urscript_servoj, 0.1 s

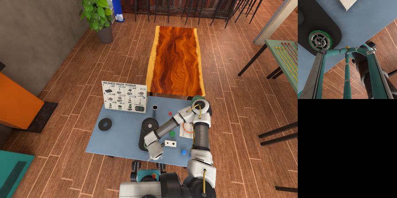R joints 97 20 -122 135 -111 67 109, 230 -45 57, 1 0 -100, -98 -18 -1, 3, tips 0 -8 199, 7 4 199, -6 4 199. Torso joints 309. Base. Camera 105 -6 1120, 53 -1 -85, -2 -100 0
servoj([1.6946, 0.3488, -2.1284, 2.3611, -1.9458, 1.1664, 1.8978])
rq_move(251)
set_thumb([0.000, -0.008, 0.199])
set_index([0.007, 0.004, 0.199])
set_middle([-0.006, 0.004, 0.199])
set_torso([0.309])
set_base([0.000, 0.000, 0.0000])

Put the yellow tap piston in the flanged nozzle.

servoj([1.7853, 0.3828, -2.0464, 2.4010, -1.8054, 1.1928, 1.8516])
rq_move(249)
set_thumb([0.000, 0.004, 0.194])
set_index([-0.009, -0.005, 0.192])
set_middle([0.010, -0.006, 0.192])
